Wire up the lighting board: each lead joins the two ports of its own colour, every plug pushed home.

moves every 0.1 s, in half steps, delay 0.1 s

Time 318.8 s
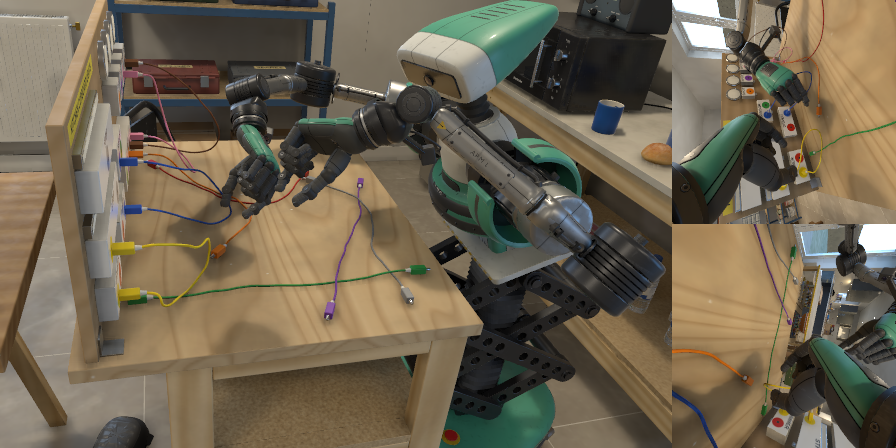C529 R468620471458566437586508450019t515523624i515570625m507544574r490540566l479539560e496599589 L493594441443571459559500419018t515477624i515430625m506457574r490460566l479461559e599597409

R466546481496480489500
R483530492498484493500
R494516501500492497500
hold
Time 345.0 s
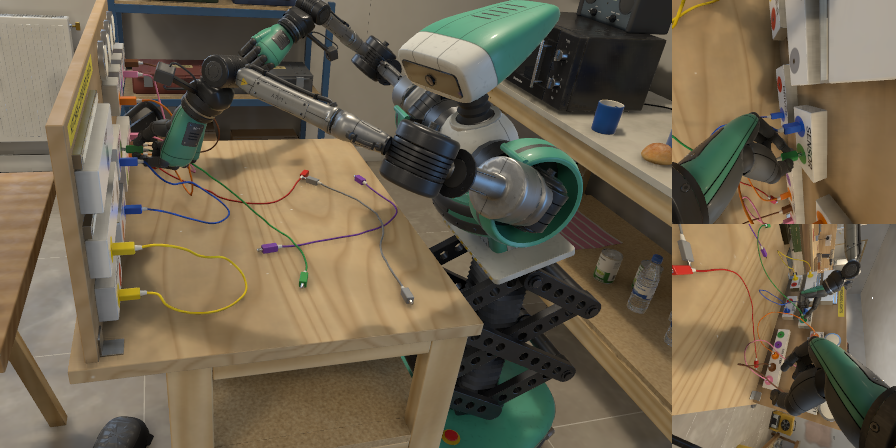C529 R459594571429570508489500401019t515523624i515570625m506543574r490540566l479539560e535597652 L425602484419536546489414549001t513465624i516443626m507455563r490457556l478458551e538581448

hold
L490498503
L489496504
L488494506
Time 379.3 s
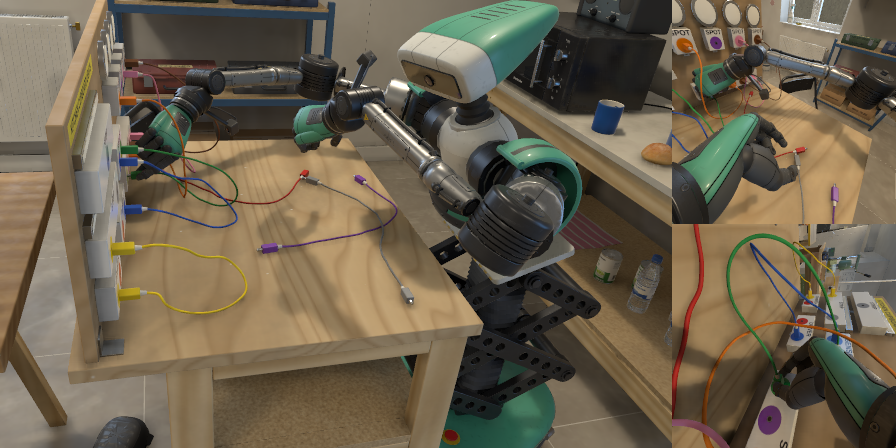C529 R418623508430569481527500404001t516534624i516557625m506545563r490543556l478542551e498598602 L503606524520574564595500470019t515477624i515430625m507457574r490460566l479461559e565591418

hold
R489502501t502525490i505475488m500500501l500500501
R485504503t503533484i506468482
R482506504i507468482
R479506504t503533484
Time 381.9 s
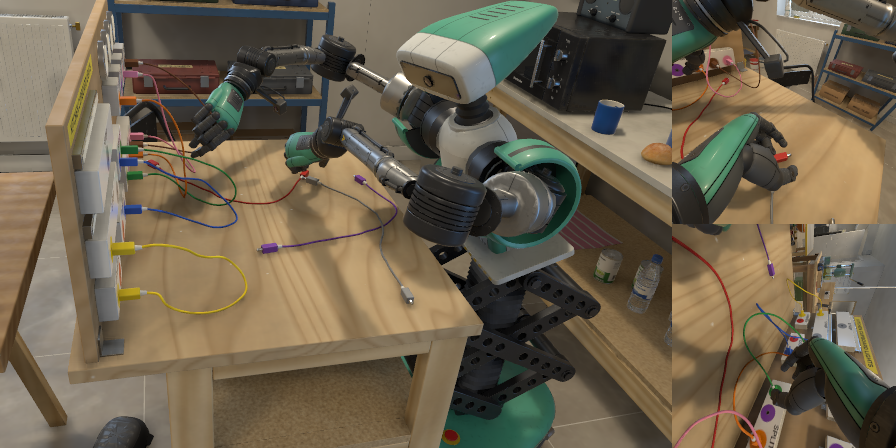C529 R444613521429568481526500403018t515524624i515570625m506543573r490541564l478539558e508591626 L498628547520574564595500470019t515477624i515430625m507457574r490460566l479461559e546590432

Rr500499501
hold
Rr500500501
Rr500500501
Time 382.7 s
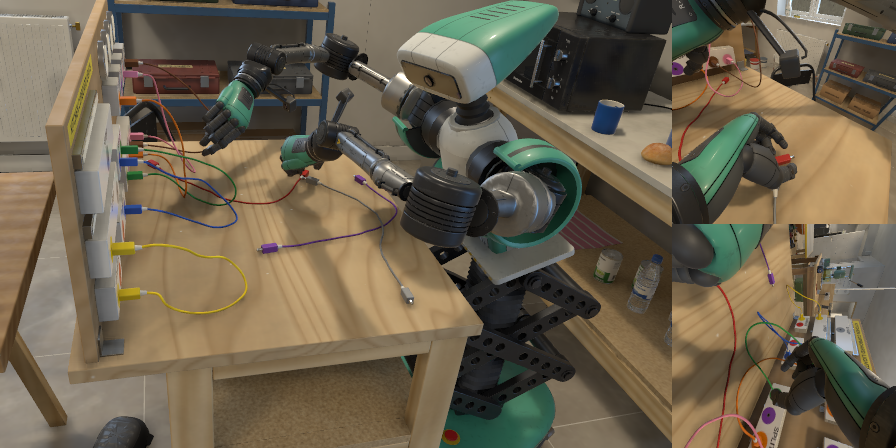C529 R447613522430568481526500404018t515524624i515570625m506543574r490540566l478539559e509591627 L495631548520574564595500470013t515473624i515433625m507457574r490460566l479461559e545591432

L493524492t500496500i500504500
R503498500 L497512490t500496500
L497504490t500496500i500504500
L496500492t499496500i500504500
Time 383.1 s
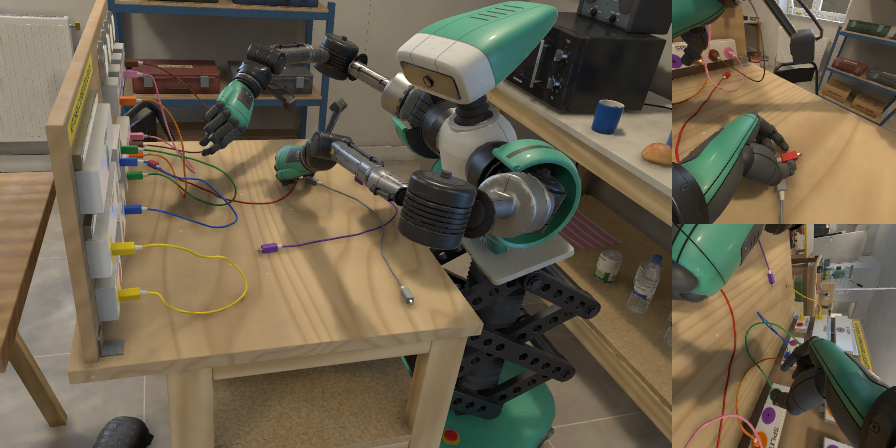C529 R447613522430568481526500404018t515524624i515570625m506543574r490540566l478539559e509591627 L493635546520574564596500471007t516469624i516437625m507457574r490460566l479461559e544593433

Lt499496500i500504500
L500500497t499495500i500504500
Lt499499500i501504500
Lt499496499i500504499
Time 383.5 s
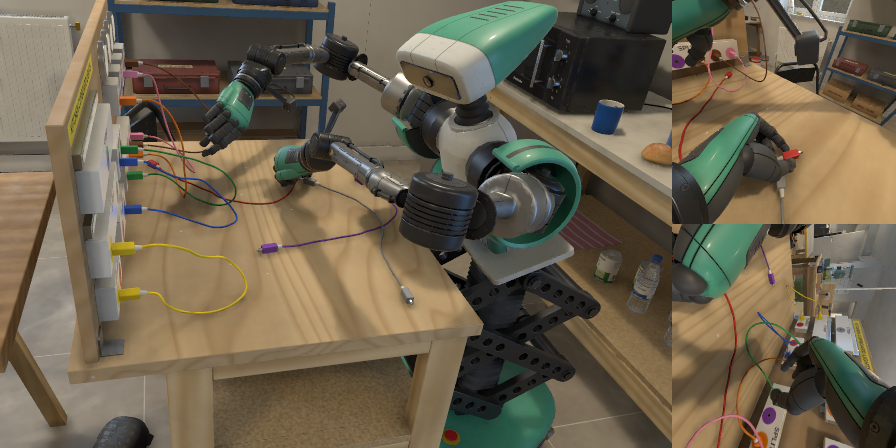C529 R447613522430568481526500404018t515524624i515570625m506543574r490540566l478539559e509591627 L493635545520574564596500471002t516465625i516440626m507457574r490460566l479461559e545593432

Lt500489496i502510496m500500498r500499498l500500498
Lt500483494i502515494m500500497r500500497
Lt500485494i502513495m500500497l501500497
Lt499492497i501507497m500500497r500500497
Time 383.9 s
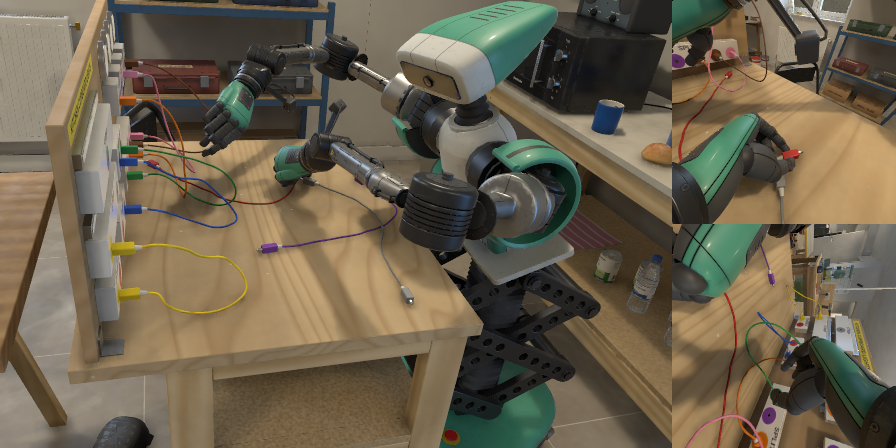C529 R447613522430568481526500404018t515524624i515570625m506543574r490540566l478539559e509591627 L493635545520574564596499471000t516464624i516441625m507457572r490460564l478461557e545593432

R500498503 Lt500493498i501506498m500500497r500500497l501499498
R503492515500504500500 L500492500500498500500m500500497l501499498
R508486532498508499500 L501480498500496500500t500493498i501507498m500500497r500500497l500500498
R516474561498512499500 L506464492500494503500m500500497l500500498
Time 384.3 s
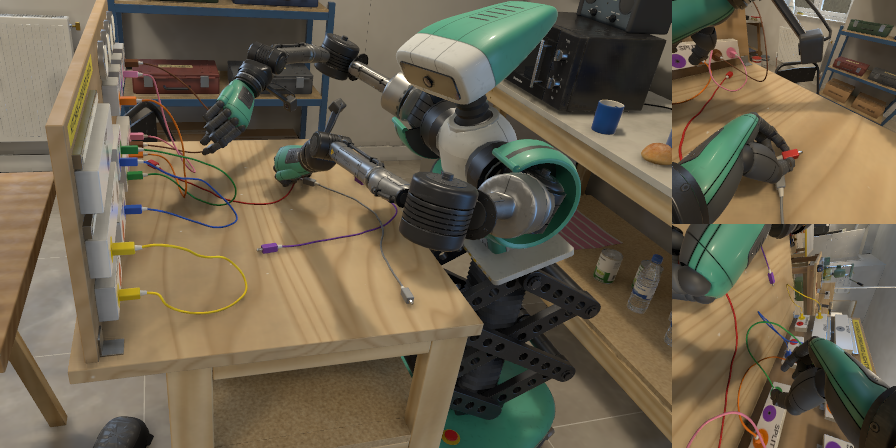C529 R447612524429568482525500403018t515524624i515570625m506543574r490540566l478539559e510591628 L493635545519574564596499472001t516464624i516440625m507456568r490460561l479460555e545593432

R521466584501518498500e546498555 L513452483499494502500
R525458598501522498500e555498560 L521438466500492500500m500500497r500499498l500499498
R526456604501524498500e559506561 L529428449500492500500
R526458606501524498500e558514555 L537428433500492500500
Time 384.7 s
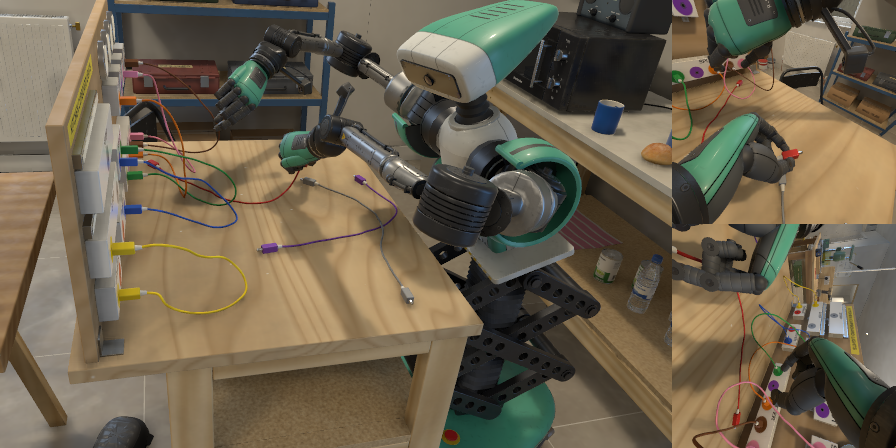C529 R452605541428569491512500401018t515524624i515570625m506543574r490540566l478539559e518591638 L495624540515574565597500477001t516464624i516440625m507456565r490459558l479460553e550589429

R525458605501524498500 L543428422500494500500t501491497i502509497m500499498r499499498l500499499
R524458602501522496500 L546428417t501490497i502511497e588502449
R522460596501520496500 L549428414500498500500t501488496i502513496
R518468575501516498500 L549426414500496500500t501487495i502515495r500498499
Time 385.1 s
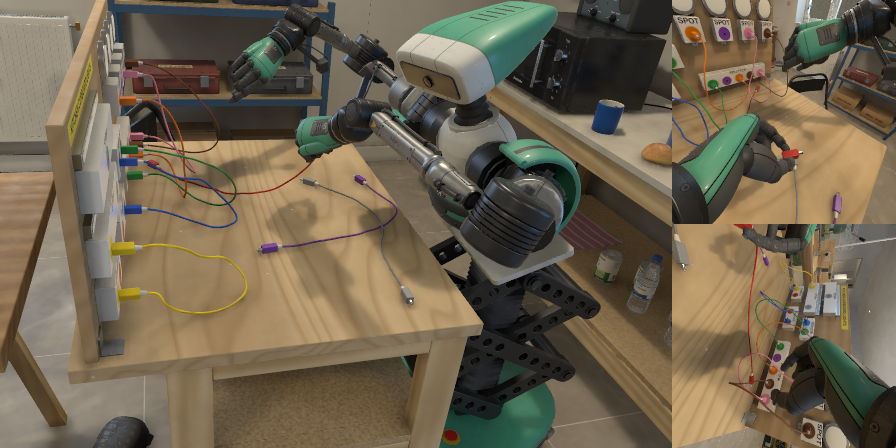C529 R456598562429570502497499400018t515524624i515570625m506543574r490540566l478539559e530595649 L504610525512574566598501481001t516464624i516441625m507455563r490458557l478458551e565588419

R512480550501512498500 L547428413500496497500t501485495i502516494
R504490524 L547428413500498497500t502484494i503517493
R501496508 L547428413498498499500
L547428413500496500500i503516494
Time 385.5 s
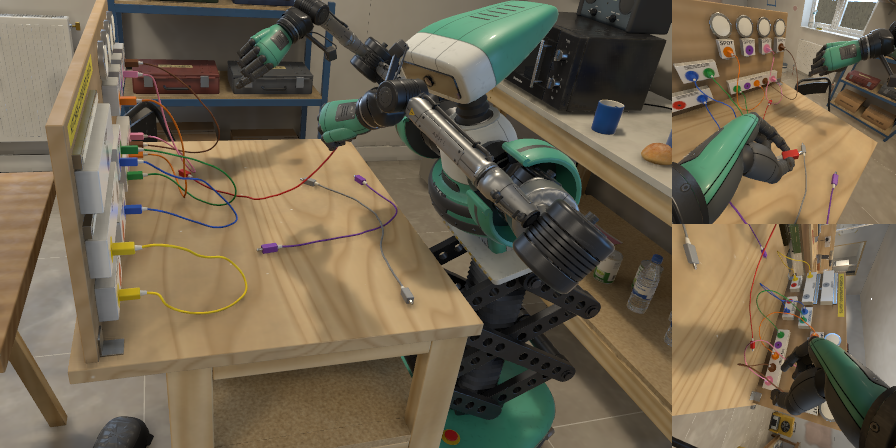C529 R459594571429571507490500401018t515524624i515570625m506543574r490540566l478539559e535597652 L514596508510574566599500485000t516464624i516441625m507455563r490457556l478458551e582592412

L547428413
L547428413500498500500
L547428413498498499500e548510497
L547426413498496499500e541504499
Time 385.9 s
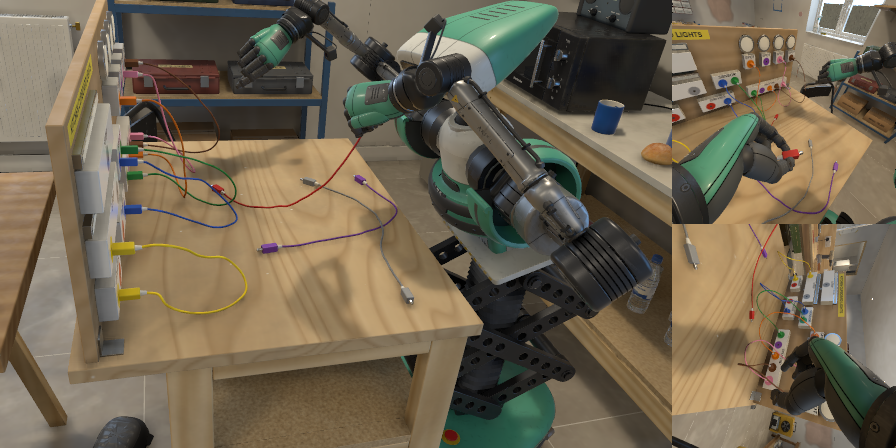C529 R459594571430571507490500401018t515524624i515570625m506543574r490540566l478539559e535597652 L525581488508574566599500488000t516464624i516441625m507455563r490457556l478458551e597596409

L546428414500496500500
L536438417500492500500
L523452422498486499500
L499474433498478499500
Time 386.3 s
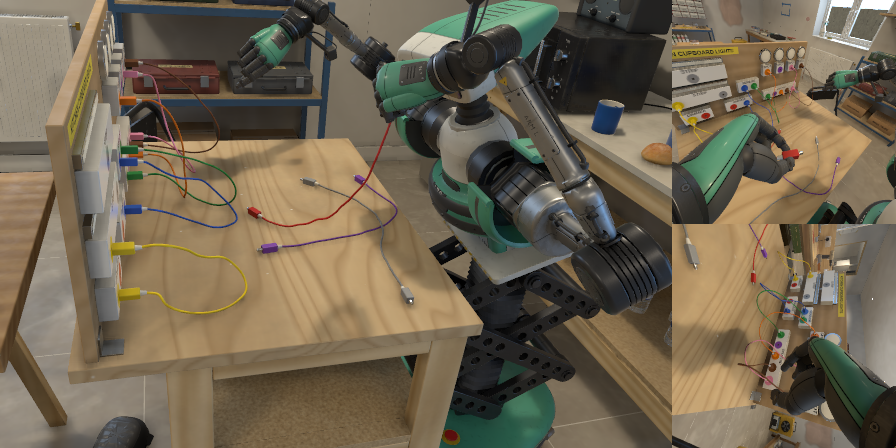C529 R459594571430571507490500401018t515524624i515570625m506543574r490540566l478539559e535597652 L532570474504574567600500493000t516464624i516441625m507455563r490457556l478458551e602597409

L476498443498468499500
L449526455500458500500
L429546465500450500500t502486495i502514494
L415560472500444500500t502484494i502516493
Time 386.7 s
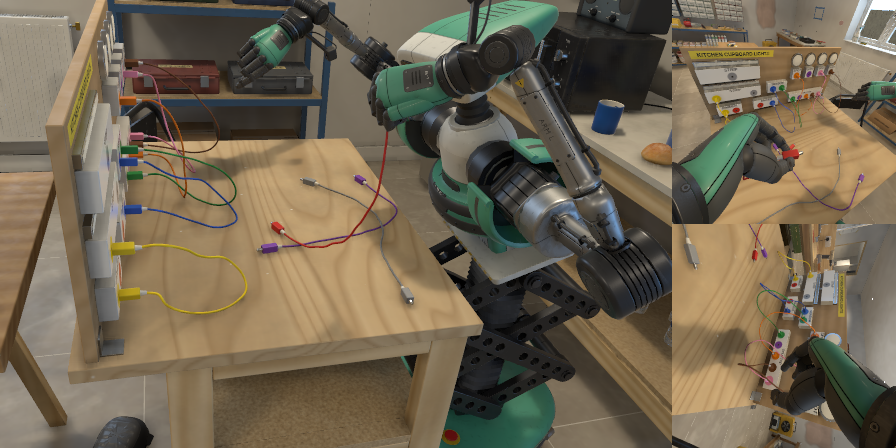C529 R459594571430571507490500401018t515524624i515570625m506543574r490540566l478539559e535597652 L523572462486574566598500521000t516464624i516441625m507455563r490457556l478458551e605599409

L408566475498440499500
L407568476497440500500t502484494
L407568476499440502500i503516494
L407568476499440502500
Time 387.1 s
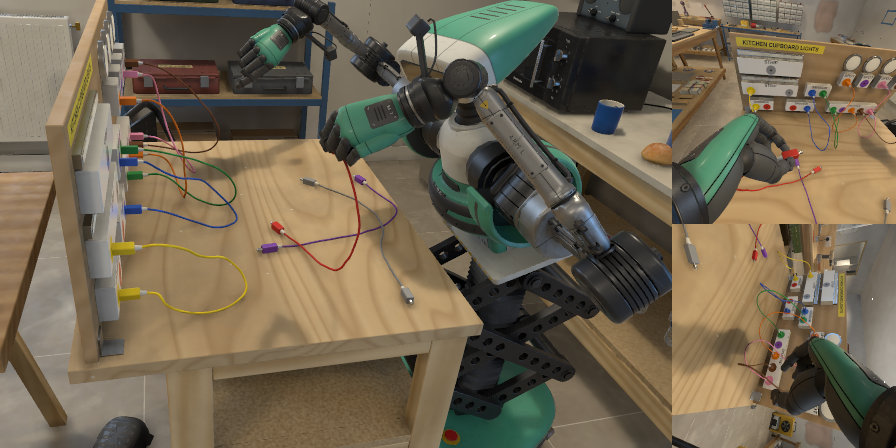C529 R459594571430571507490500401018t515524624i515570625m506543574r490540566l478539559e535597652 L506583457464575556584500554000t516464624i516441625m507455563r490457556l478458551e603600409

L406568478500440500500
L405568479498438499500
L403568481497438500500
L403568481497440500500e401476520
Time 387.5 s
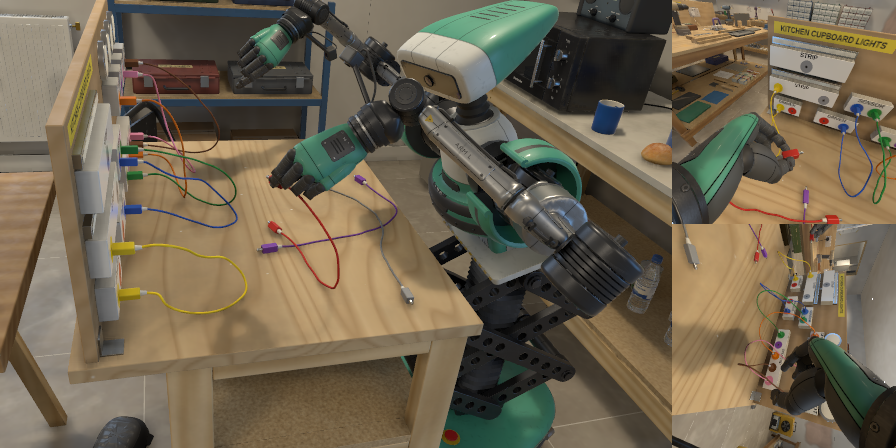C529 R459594571430571507490500401018t515524624i515570625m506543574r490540566l478539559e535597652 L487596451445575537555499584000t516463624i516441625m507455563r490457556l478458551e592597409

L405568479499440502500e394476529
L403566478499438502500e385478540
L403564478499438502500e381484552
L408562475497444500500
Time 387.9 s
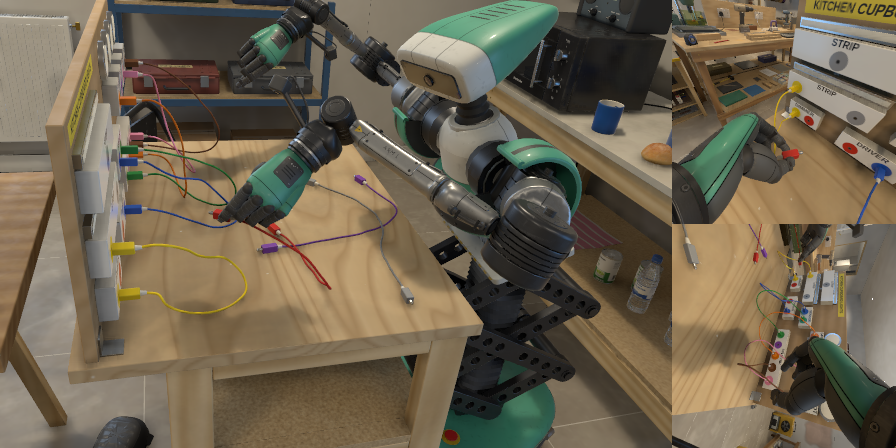C529 R459594571429571507490500401018t515524624i515570625m506543574r490540566l478539559e535597652 L465611444434574508512499599000t516463624i516441625m507455563r490457556l478458551e566592417

L415556470497450500500
L428546462499456502500
L440536456499464502500
L456524456500476500500
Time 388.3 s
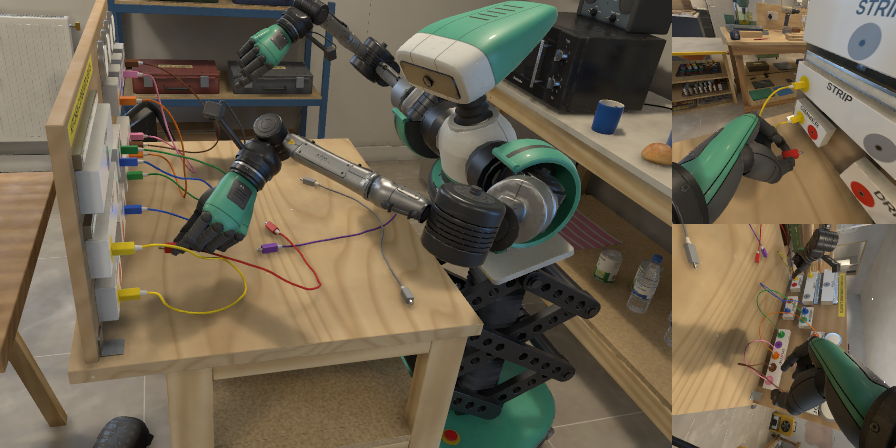C529 R458594571430571507490500401018t515524624i515570625m506543574r490540566l478539559e535597652 L450620436434574488481500598000t516463624i516441625m507455563r490457556l478458551e550594427

L469516458500486500500e478504518
L481508465499492502500e491500508
L490504477499496502500t502490497i501511496e498498503
L496500489500498500500t502494499i500507498
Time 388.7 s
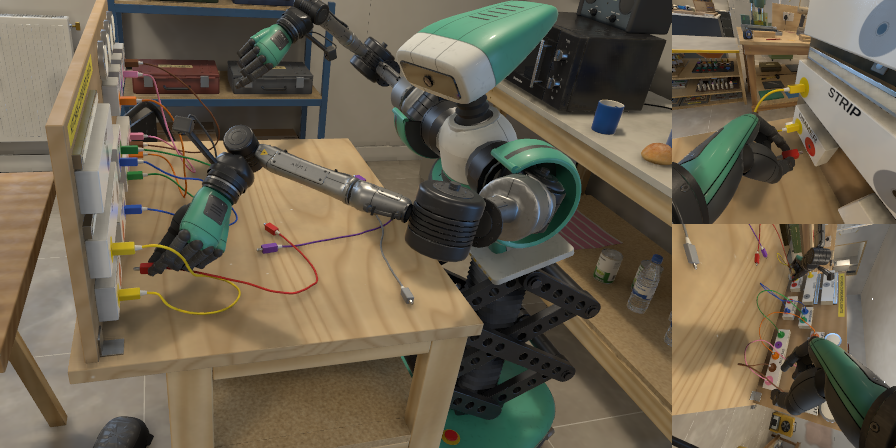C529 R459594571430571507490500401018t515524624i515570625m506543574r490540566l478539559e535597652 L445623429435574483475500597000t516464624i516441625m507455563r490457556l478458551e547595429

L498498496
Lt501493498
hold
hold
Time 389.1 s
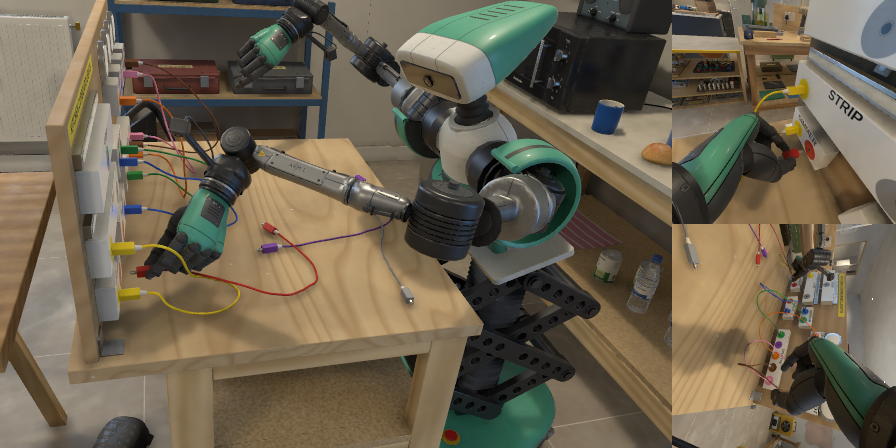C529 R459594571430571507490500401018t515524624i515570625m506543574r490540566l478539559e535597652 L445623428435574483474500597001t518464624i516441625m507455563r490457556l478458551e547595430

hold
hold
hold
L498500496500506500500
L495500494500512500500
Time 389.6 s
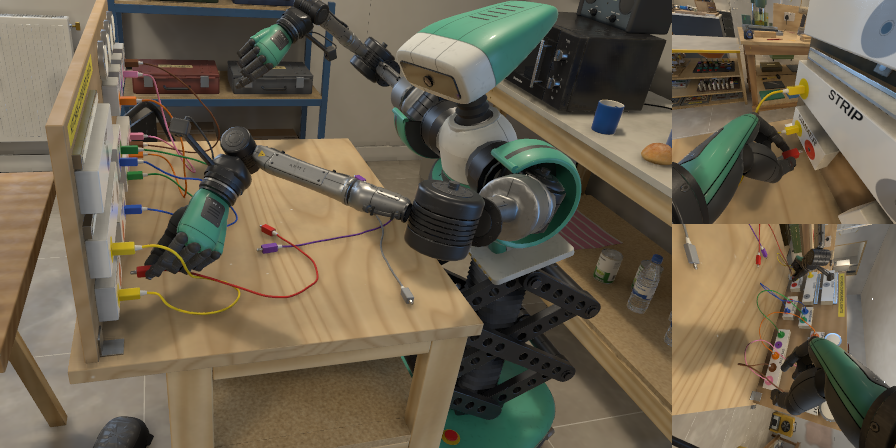C529 R459594571430571507490500401018t515524624i515570625m506543574r490540566l478539559e535597652 L445623428435574483474500597001t518464624i516441625m507455563r490457556l478458551e547595429

L491500493500510500500
L486498495t499493498
L485498496
L487500497
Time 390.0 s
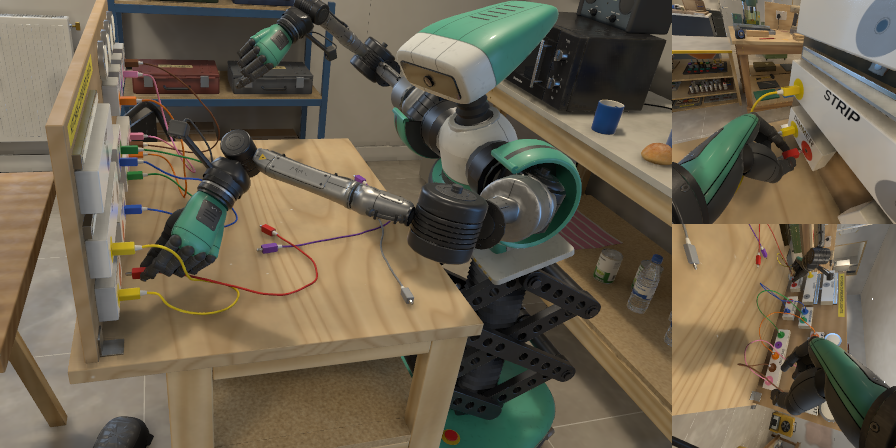C529 R459594571430571507490500401018t515524624i515570625m506543574r490540566l478539559e535597652 L443623427435575486480500598001t517464624i516441625m507455563r490457556l478458551e547595429

L488502499
L489502501
L492502501
Lt502492497i501509497
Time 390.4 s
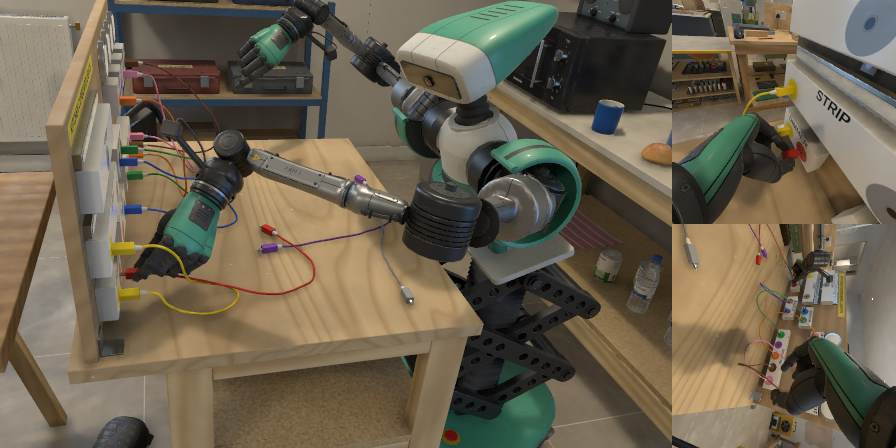C529 R459594571429571507490500401018t515524624i515570625m506543574r490540566l478539559e535597652 L441623427435575486479500598001t515464624i516441625m507455563r490457556l478458551e546596430

Lt503490497i502511496
Lt503488496i502513495
Lt503487496i502515495
L493502502t504477491i505523490m500500501
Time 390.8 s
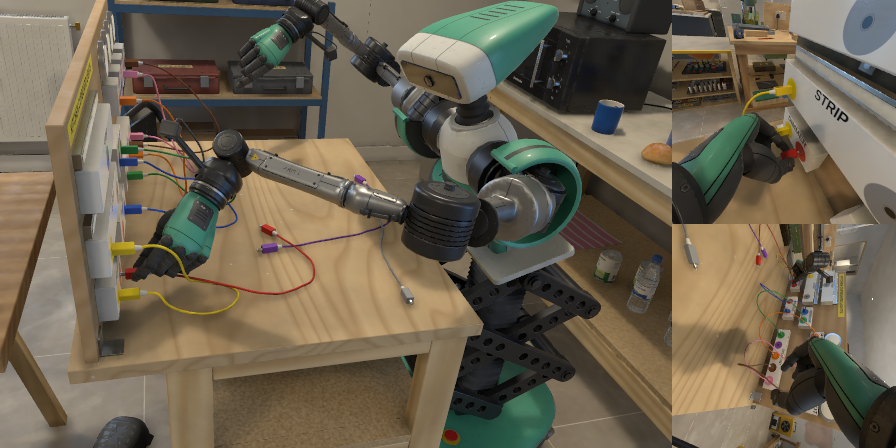C529 R459594571429571507490500401018t515524624i515570625m506543574r490540566l478539559e535597652 L441623427435574486479500598001t516464624i516441625m507455563r490457556l478458551e546596431

L488504503t505468484i507532483
L484508505t505467483
L481508505t505468484i507533482
L478508506m500500499
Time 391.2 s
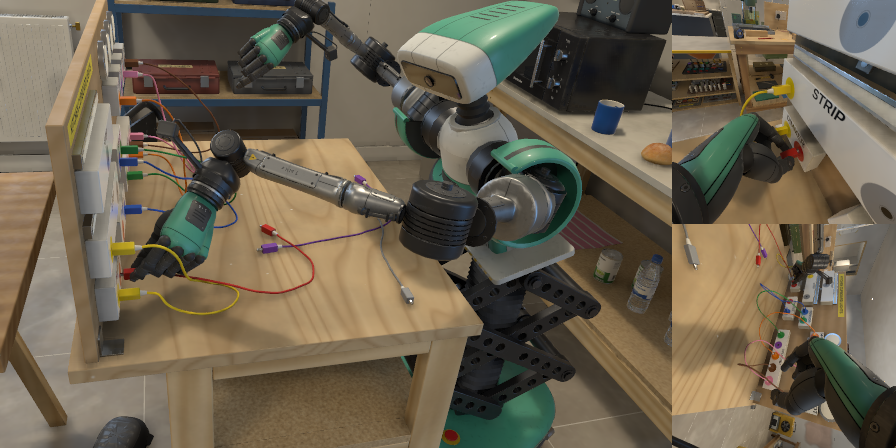C529 R459594571429570507490500401018t515524624i515570625m506543574r490540566l478539559e535597652 L440624427435575486479500598000t516462624i516441625m507455563r490457556l478458551e545596431

L477510507
L479510507
R494502501 L479510507t504468483
L479510507500504500500
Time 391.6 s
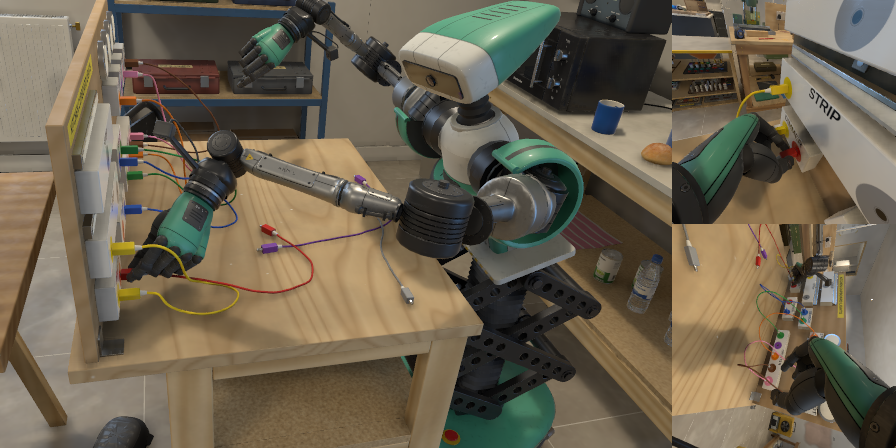C529 R459593571429570507490500400018t515524624i515570625m506543574r490540566l478539559e535597652 L439624427435574485478500598000t516462623i516440625m507455563r490457556l478458551e543596433

L482512507
L484512508
hold
R495504496 L485510506t503477490i505528488
R499508484500504500500 L494506505t501492497i502510497
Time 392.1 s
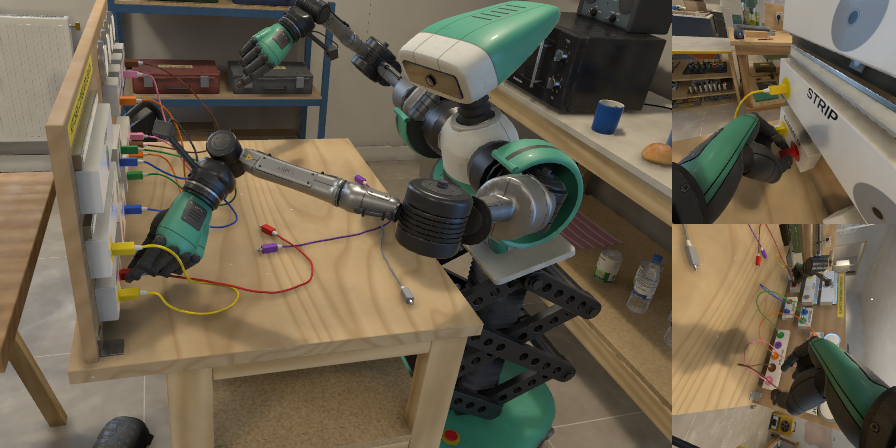C529 R459593571429570507490500401018t515524624i515570625m506543574r490540566l478539559e535597652 L438624427435574485478501598000t514460622i515439625m507455562r490457556l478458551e543596433

R504514465500506500500 L502502501t500501500i500499500
R513524437500512500500 L503500500t500502500
R522530413502516501500 L503498500t500503500i500500499
R530534396500518503500e450456454 L509494505t500503500i500500499
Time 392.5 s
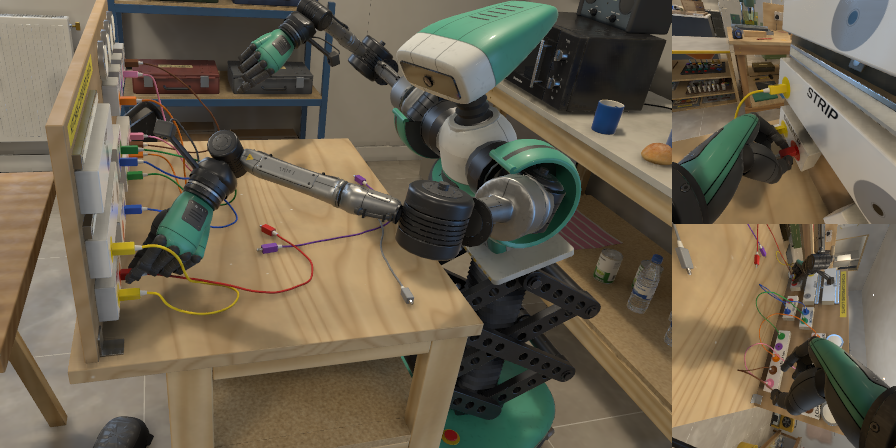C529 R461597563430570512484500401018t515524624i515570625m506543574r490540566l478539559e530594648 L438624427435574486480501598001t515461623i515435626m507455562r490457556l478458551e544596432

R531536388500518503500e444444439 L519486512t500508501i500496500m500500502r500501501l500501501
R532536386500520503500e439440425 L534474519501502498500t500512501i500492500m500501506r500500503l500502504
R532538386499520502500e435442404 L547466524500504497500i500492500r500501504l500501503
R531538388499520502500e439446392 L557462521501514493500t501508501i500496500m499500506r500503505l501501506
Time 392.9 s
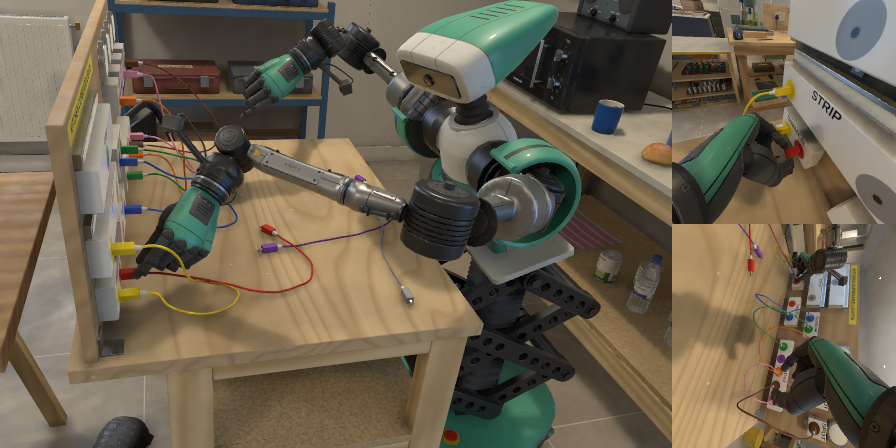C529 R467604541431569522471500404018t515524624i515570625m506543574r490540566l478539559e517582633 L443620430435575487481500598012t514470623i515430625m507456566r490457558l478460553e548594429

R531538388499520502500e444450376 L559458518501524486500i500501500m499500506r500502506
R531538388502520501500e453456365 L563462511502534478500i500503500r500500504l501501504
R531536388502520501500e463466355 L563462511501542476500i500503500m500500502r500499503l500500502
R531538388500520503500e474476354 L564466509500546474500m500500502r500500502e563488468
